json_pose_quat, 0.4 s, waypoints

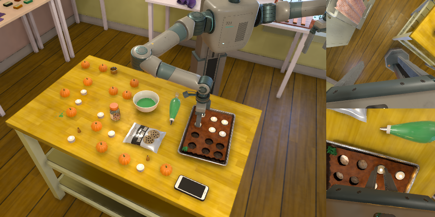R 509 -373 40, 0 0 -100, -87 50 0, 22. L 429 324 323, 0 0 -100, 0 -100 0, 128. Base. Camera 1334 -868 1075, -67 24 -71, 32 95 2
{"right": {"position": [0.509, -0.373, 0.040], "rotation": [0.001, -0.502, 0.865, -0.001], "gripper": 0.022}, "left": {"position": [0.429, 0.324, 0.323], "rotation": [0.000, -1.000, 0.000, 0.001], "gripper": 0.128}, "base": [0.000, 0.000, 0.000]}

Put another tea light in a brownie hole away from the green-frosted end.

{"right": {"position": [0.455, -0.483, 0.119], "gripper": 0.024}}
